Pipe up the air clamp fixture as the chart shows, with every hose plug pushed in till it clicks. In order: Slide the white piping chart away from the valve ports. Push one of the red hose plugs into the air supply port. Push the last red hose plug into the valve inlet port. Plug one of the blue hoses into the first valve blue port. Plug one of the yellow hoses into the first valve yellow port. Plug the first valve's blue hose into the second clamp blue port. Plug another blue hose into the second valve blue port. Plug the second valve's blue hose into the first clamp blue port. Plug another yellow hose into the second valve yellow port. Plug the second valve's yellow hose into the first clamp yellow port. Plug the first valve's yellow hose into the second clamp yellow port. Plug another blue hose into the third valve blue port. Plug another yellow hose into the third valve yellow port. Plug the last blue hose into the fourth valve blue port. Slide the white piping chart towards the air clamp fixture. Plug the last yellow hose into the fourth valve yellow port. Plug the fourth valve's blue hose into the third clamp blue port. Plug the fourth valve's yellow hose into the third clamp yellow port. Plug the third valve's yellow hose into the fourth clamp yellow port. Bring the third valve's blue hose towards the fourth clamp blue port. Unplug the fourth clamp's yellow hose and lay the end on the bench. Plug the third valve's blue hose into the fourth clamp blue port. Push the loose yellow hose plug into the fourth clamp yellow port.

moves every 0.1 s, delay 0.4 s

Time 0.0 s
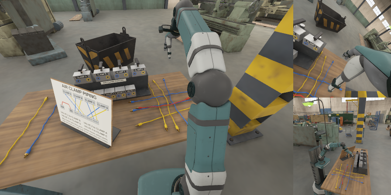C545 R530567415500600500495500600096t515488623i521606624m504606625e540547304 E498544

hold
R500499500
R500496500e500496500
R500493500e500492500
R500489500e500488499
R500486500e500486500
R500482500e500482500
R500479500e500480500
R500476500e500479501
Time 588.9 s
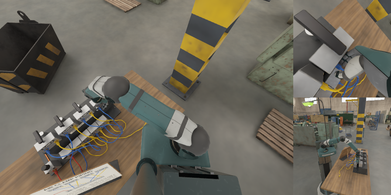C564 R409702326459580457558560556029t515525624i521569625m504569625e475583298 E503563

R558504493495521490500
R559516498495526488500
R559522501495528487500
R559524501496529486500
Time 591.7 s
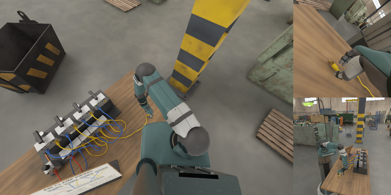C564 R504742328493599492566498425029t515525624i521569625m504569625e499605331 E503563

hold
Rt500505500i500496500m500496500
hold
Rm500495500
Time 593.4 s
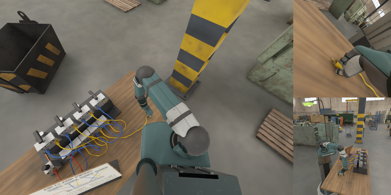C564 R504745328494600492565498424011t515532625i521563626m504554626e498608332 E503563

R497474500500497503500
R493459498501493505500
R486451496501486510500m500493497
R479449495501479514500
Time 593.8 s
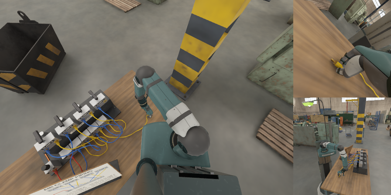C564 R504743328493599492566499425007t515536624i521560625m505554625e499606331 E503563

R475449494501473516500
R474450493501471517500
R472452494501471516500
R471456496501471515500
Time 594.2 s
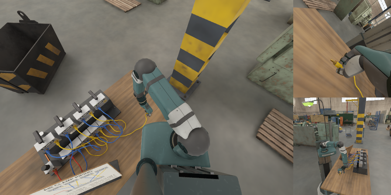C564 R499727327484598492575507435007t515536624i521560625m505554625e498585325 E503563

R465465500501470514500
R457478505501469514500
R449488510501469513500
R445495511501469511500
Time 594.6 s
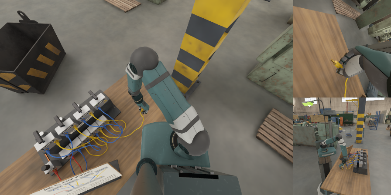C564 R486706323466593483591528470006t514536624i521560625m504555625e498564312 E503563

R442498512501468511500
R441498512502468511500
R440498512502469511500
R441498512503471510500
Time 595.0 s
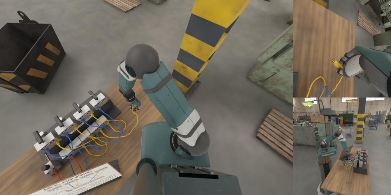C564 R467697324460586467588546512006t514536624i521560625m504555625e494562305 E503563

R450504512502477508500
R463514514502486505500
R477520514501494503500
R487518511
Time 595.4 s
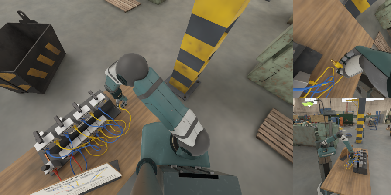C564 R442696327466581451566557549006t514536624i521560625m504555625e486569303 E503563

R494512507
hold
hold
hold
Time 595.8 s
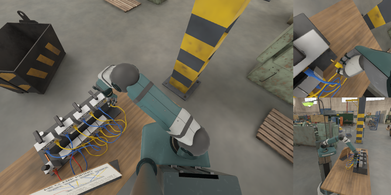C564 R428702332471580447552560561006t514536624i521560625m504555625e481579305 E503563

R499501500503503503500
R498502499505506506500
R499501498506507508500
R499501497506507508500
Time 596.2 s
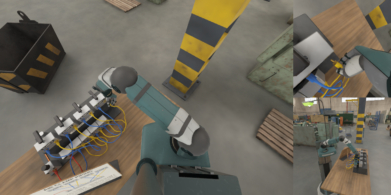C564 R427704333471580447552560561006t514536624i521560625m504555625e481581306 E503563

R497501500505507508500
R495502502505506507500
R496501502503504505500
hold
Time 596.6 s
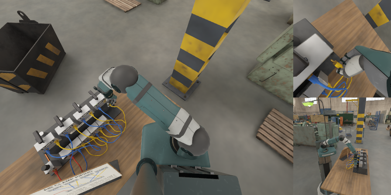C564 R426704333460580455552560561006t514536624i521560625m504555625e482577304 E503563

hold
hold
R498500501
R497500502500501500500
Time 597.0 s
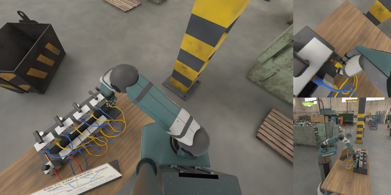C564 R424705334450578462551561560006t514536624i521560625m504555625e482576303 E503563

R496500504
R495500505
R495500505
R495500505
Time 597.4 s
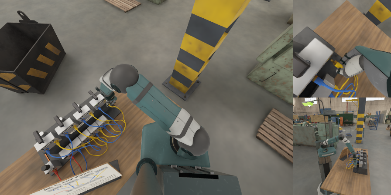C564 R423705334450578463551562560006t514536624i521560625m504555625e482576303 E503563

R494499506
R493499506
hold
hold
